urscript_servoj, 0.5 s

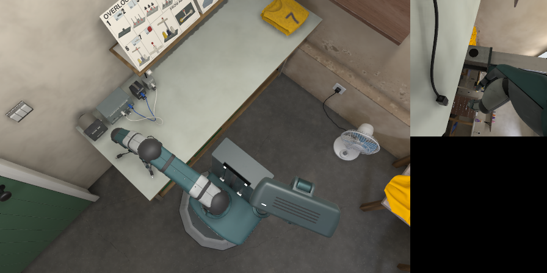R joints 84 57 83 108 121, 118 -352 81, 45 68 -58, -76 63 15, 16, tips 15 25 124, 16 69 125, 6 43 74. Torso joints 612. Base. Camera 174 72 1583, -22 -21 -95, -65 76 -2
servoj([1.4656, 1.0008, 1.4462, 1.8807, 2.1053])
rq_move(211)
set_thumb([0.015, 0.025, 0.124])
set_index([0.016, 0.069, 0.125])
set_middle([0.006, 0.043, 0.074])
set_torso([0.612])
set_base([0.000, 0.000, 0.0000])

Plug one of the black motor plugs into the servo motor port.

servoj([1.4175, 1.1149, 1.3233, 1.8791, 2.1138])
set_thumb([0.015, 0.024, 0.124])
set_index([0.015, 0.069, 0.125])
set_middle([0.006, 0.043, 0.075])
